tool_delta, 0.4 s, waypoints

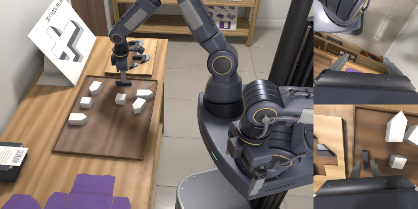R -161 874 1098, 0 100 0, 8 0 -100, 29. L 198 633 433, 0 100 0, 26 0 -97, 110. Base. Camera 930, -1 69 72, 100 1 0

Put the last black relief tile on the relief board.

R500499522 L500500500 B500500500
